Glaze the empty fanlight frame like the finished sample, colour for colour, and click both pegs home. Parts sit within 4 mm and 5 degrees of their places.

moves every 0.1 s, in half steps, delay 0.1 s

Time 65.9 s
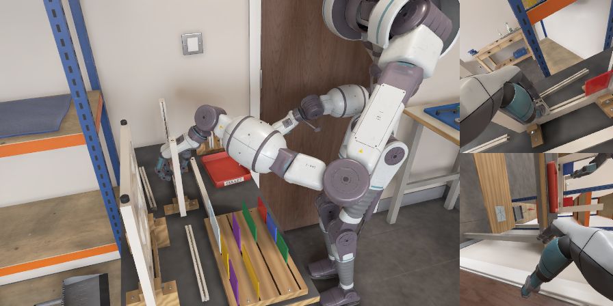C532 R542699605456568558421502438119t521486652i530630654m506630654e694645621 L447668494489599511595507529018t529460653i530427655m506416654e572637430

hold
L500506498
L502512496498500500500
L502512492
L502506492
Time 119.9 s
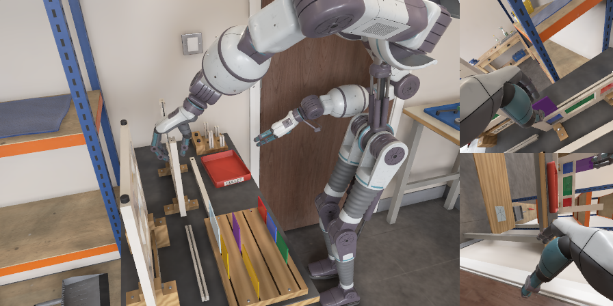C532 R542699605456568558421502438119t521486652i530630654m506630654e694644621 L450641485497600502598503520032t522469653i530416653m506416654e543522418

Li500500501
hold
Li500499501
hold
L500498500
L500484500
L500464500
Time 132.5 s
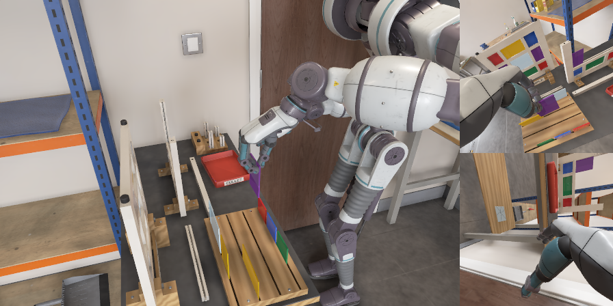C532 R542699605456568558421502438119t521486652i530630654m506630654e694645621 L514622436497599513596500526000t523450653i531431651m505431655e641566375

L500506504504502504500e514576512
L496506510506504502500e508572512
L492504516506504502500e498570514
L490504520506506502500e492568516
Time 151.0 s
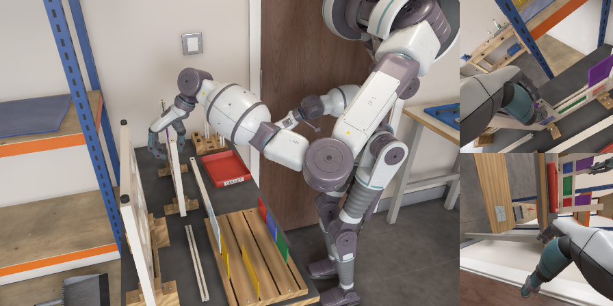C532 R542699605456568558421502438119t521486652i530630654m506630654e694645621 L447641490506600502598494520033t530469654i530417655m505416654e556619426

L505446528502500500500e476480508
L511460556506500502500
L516482580508498502500
L522502598508498502500
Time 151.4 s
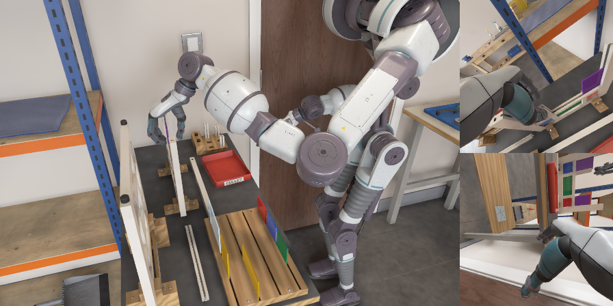C532 R542699605456568558421502438119t521486652i530630654m506630654e694644621 L449631499505600505598494520033t530469654i530417655m505416654e551618430

L522510604510498504500
L522520606510498504500e489530552
L522522602510498504500
L522524602510498504500
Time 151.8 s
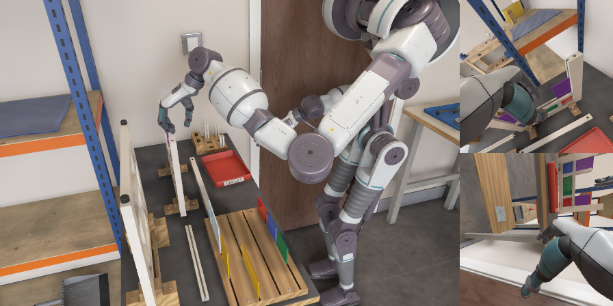C532 R542699605456568558421502438119t521486652i530630654m506630654e694645621 L453635524501599513597496522033t530469654i530417655m505416654e548624442

L522526604510498504500
L522526604510498504500
L522528602510498504500e497530560
L522530600510498504500e499528558
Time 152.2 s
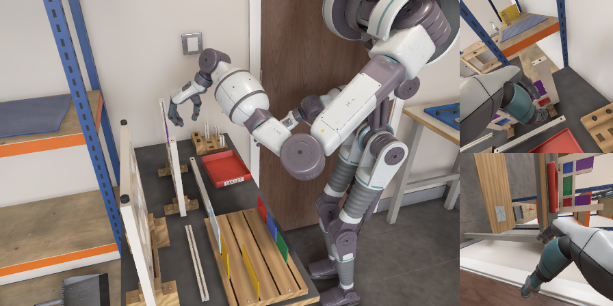C532 R542699605456568558421502438119t521486652i530630654m506630654e694645621 L457640544499598519597497523032t530469654i530417655m505416654e547632456

L522534600510500504500e503530562
L522536600510500504500e507532564
L524538601510498504500e509530564
L524540601510498504500e511528564
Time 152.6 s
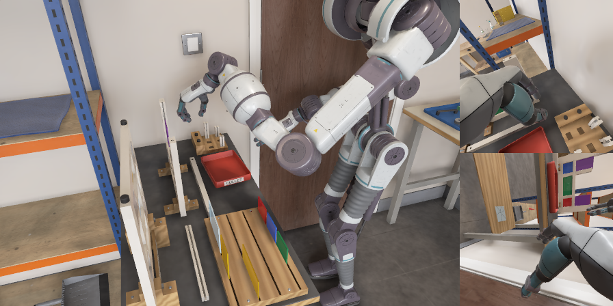C532 R542699605456568558421502438119t521486652i530630654m506630654e694645621 L461647566496596526597498524032t530469654i530417655m505416654e548638469

L524542599508498504500e513526566
L524544597508498502500e515526566
L522544594508498502500e517524564
L518548580508498504500e519522554
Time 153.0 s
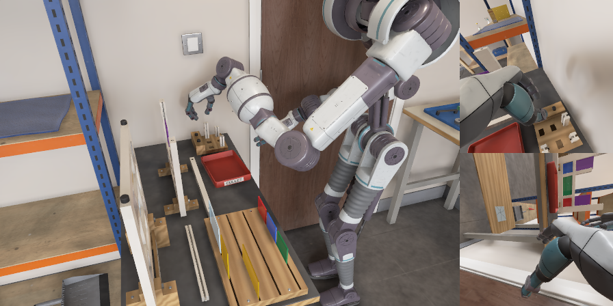C532 R542699605456568558421502438119t521486652i530630654m506630654e694645621 L466656588494595531597498525032t530469654i530417655m505416654e550643484

L517550564506500504500
L509548536504500502500
L504538514
L500526500
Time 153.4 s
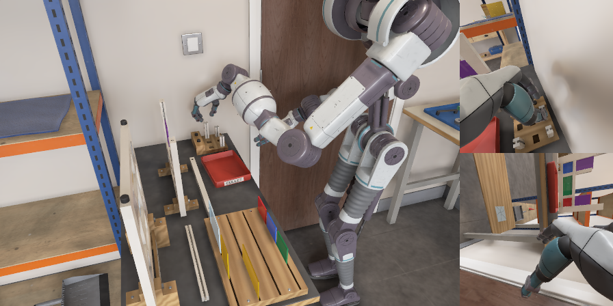C532 R542699605456568558421502438119t521486652i530630654m506630654e694645621 L469666600492594534597499526032t530469654i530417655m505416654e554647490

L500512498
L500504498
hold
hold
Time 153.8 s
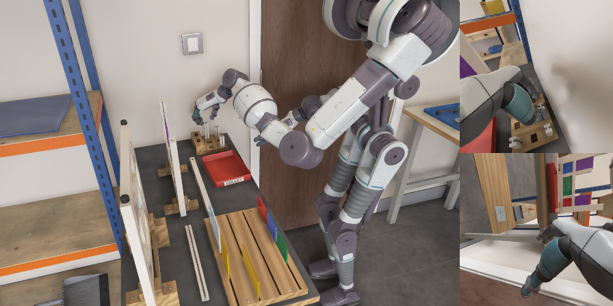C532 R542699605456568558421502438119t521486652i530630654m506630654e694645621 L469669600491593535597499526032t530469654i530417655m505416654e555648490

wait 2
L498508500
L498516500
L498524500
L500526500
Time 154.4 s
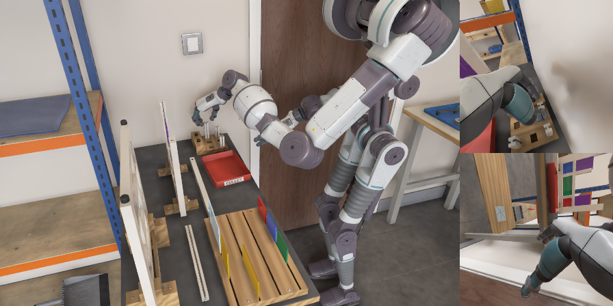C532 R542699605456568558421502438119t521486652i530630654m506630654e694644621 L468671600492593535597499526032t530469654i530417655m505416654e556648490

L500524500e502504496
L500520500e500502496
hold
hold
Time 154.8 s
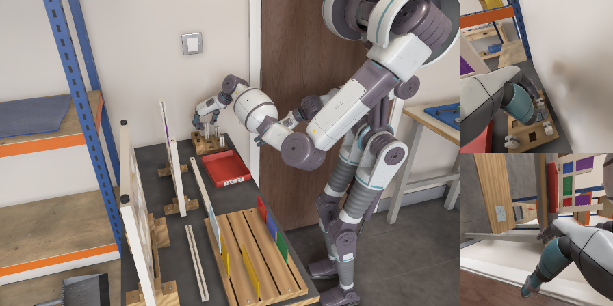C532 R542699605456568558421502438119t521486652i530630654m506630654e694644621 L468676600492593535597499526032t530469654i530417655m505416654e556649489

hold
hold
L500502500t499491500i500507500
Li500511499
Li500512499
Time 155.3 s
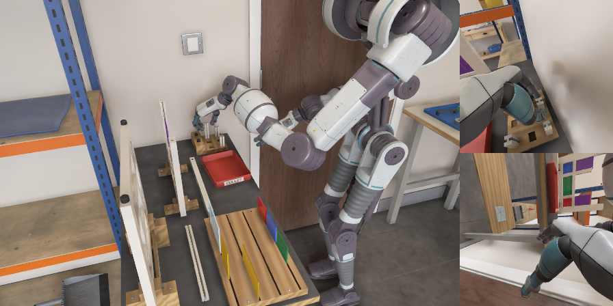C532 R542699605456568558421502438119t521486652i530630654m506630654e694644621 L468676600491593535597499526027t530465654i530420655m505416654e557649489

Li500514497
Lt500496499i500514496
Lt501493499i500515495
Lt501488497
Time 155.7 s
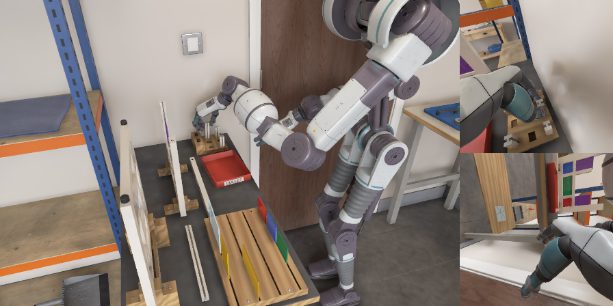C532 R542699605456568558421502438119t521486652i530630654m506630654e694644621 L468676600491593535597499526022t529465655i530430654m505416654e557649489

Lt501483496i499511496
Lt502478494
Lt503476493
hold
